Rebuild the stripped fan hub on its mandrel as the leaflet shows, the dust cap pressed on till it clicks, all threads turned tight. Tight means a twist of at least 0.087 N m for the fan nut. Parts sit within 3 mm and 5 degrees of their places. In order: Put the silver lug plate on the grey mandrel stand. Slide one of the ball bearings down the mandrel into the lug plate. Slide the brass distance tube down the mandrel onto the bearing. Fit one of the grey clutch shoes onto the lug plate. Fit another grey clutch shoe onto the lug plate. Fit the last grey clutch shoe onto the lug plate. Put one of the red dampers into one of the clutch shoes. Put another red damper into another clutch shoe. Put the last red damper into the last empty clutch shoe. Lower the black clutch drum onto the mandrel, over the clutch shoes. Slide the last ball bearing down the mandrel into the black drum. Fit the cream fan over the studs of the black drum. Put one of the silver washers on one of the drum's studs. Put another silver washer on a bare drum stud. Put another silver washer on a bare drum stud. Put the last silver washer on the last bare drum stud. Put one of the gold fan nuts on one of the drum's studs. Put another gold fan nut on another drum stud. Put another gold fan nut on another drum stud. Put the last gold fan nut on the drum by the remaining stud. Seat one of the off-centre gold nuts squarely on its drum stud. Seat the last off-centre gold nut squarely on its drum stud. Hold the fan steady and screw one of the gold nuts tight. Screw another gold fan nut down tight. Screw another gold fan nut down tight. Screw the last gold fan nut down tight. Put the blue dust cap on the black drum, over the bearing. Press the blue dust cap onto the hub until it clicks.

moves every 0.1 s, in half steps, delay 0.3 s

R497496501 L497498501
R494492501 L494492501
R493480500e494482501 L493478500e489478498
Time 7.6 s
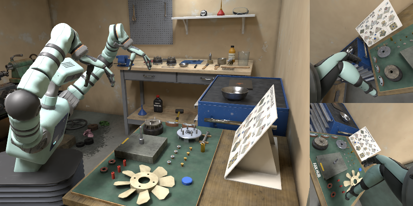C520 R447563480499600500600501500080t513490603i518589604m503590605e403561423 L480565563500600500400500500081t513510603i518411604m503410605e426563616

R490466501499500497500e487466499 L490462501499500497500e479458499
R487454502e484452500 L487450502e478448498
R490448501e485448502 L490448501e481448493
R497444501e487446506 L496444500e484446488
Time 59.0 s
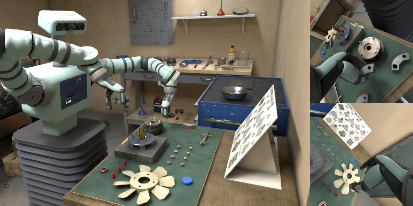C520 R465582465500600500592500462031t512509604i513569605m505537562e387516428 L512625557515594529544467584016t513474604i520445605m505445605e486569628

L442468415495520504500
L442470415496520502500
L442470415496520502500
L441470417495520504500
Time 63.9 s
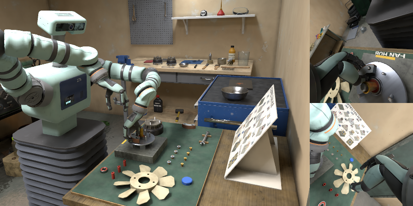C520 R465582464500600500592500462031t512509604i513569605m505537562e387516428 L474627498515598513581480556020t512475603i520442605m505442605e493579575

L504414509500498500500t500502501i500501500m500501500
L527432528501492498500t500502501
L553462551503488499500t501502501m501500500
L566492564504484498500
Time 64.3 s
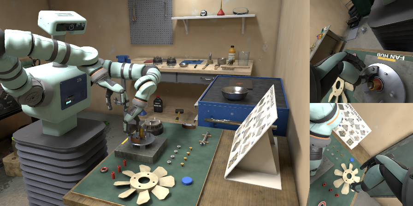C520 R465582464500600500592500462031t512509604i513569605m505537562e387516428 L474618498515598512580480556021t512476603i520442605m504443605e494573575

L573514568503482495500i500499500
L575520569503482495500
L571522567505482496500
L571522567505482496500
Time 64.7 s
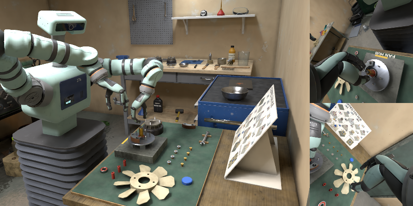C520 R465582464500600500592500462031t512509604i513569605m505537562e387516428 L484610507515598515575479563023t512478604i520443605m505443605e495567585

L571522567503482495500
L571522567503482495500
L571522567505482496500e494502534
L571522567505482496500
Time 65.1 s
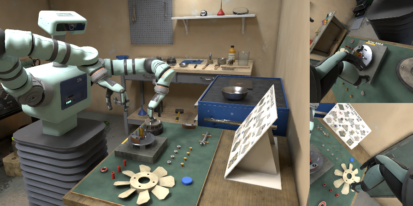C520 R465582464500600500592500462031t512509604i513569605m505537562e387516428 L501615522516597520565475572024t513479604i520442605m505443605e495569599

L572522566505482496500
L572522566505482496500
L572522566505482496500
L570526566505482496500
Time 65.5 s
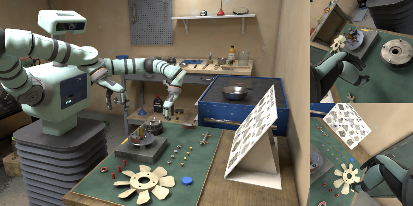C520 R465582465500600500592500462031t512509604i513569605m505537562e387516428 L518620537515596524553471580024t513479604i520442605m505443605e493570609

L564530560505484496500
L541538540503490495500
L519542519502496497500
L506528506
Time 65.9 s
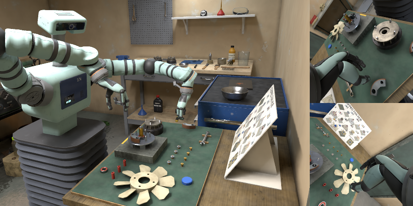C520 R465582465500600500592500462031t512509604i513569605m505537562e387516428 L534626552513595530541468585024t513479604i520442605m505443605e492573612

L498510499
L497500498
hold
hold
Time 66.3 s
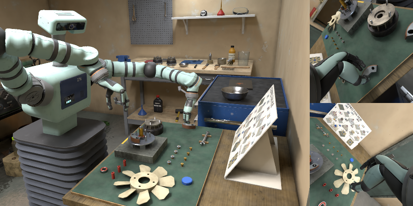C520 R465582465500600500592500462031t512509604i513569605m505537562e387516428 L541635558512594532537466587024t513479604i520442605m505443605e492577611

hold
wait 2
L497496498
hold
hold
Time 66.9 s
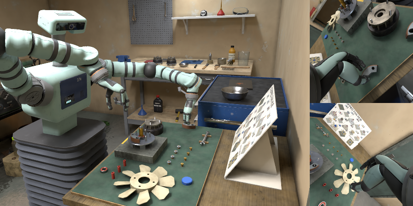C520 R465582465500600500592500462031t512509604i513569605m505537562e387516428 L541635558513594532537466587024t513479604i520442605m505443605e492578611

hold
L496518500t500503500i500497500m500496500
L496536500
L497532501i500498500
L498520499
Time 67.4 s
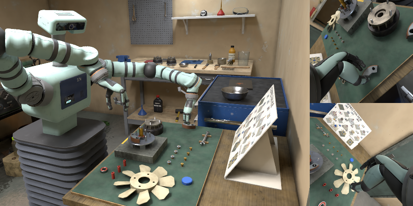C520 R465582465500600500592500462031t512509604i513569605m505537562e387516428 L541635558513594532537466586024t513479604i520442605m505443605e492578611

L498510499
L497502501
hold
hold
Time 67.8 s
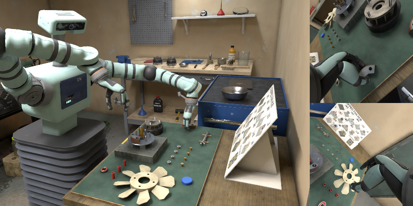C520 R465582465500600500592500462031t512509604i513569605m505537562e387516428 L541643558513594532537466587030t512481604i520439605m505439605e492581610

hold
Lt500495500i500503500m500504500
hold
Li500503500
Lt500501500i500503500m500504500
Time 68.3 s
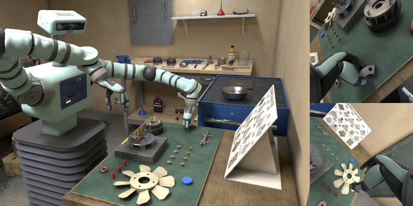C520 R465582464500600500592500462031t512509604i513569605m505537562e387516428 L540643557513594532537466587029t512481604i520441605m505439605e492582610

Li500503500m500504500
Li500503500m500504500
Li500498500m500502500
Lt501490498i500502499m500503499
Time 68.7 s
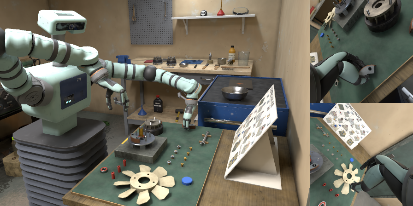C520 R465582465500600500592500462031t512509604i513569605m505537562e387516428 L541643558513594532537466587022t513478604i520444605m505443605e492582610

Lt502480494i499507498m500507497
Lt503473491i499512497m499511495
L497490501t502477492m499512495
L497478501t502477492i498513496m499513494
